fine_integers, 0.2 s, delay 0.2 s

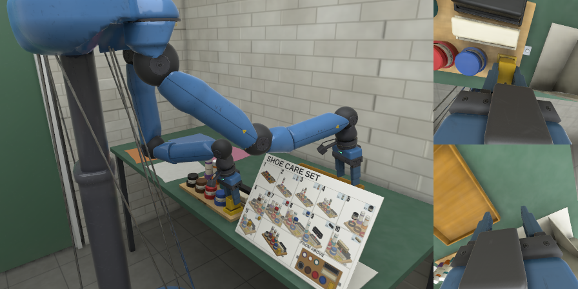R 712 -219 182, 17 0 -98, 0 -100 0, 64. L 355 -23 69, 21 7 -97, 31 -95 0, 32. Base. Camera -38 -1038 680, 29 90 -33, 95 -32 -3
71246,-21861,18191,-31267,54,-2732,6436,35530,-2263,6887,-30431,-4879,-3444,3218,0,0,0

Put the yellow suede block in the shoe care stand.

71260,-21850,18181,-31268,54,-2729,6436,35367,-2394,6680,-30439,-4878,-3452,3,-4,0,-1
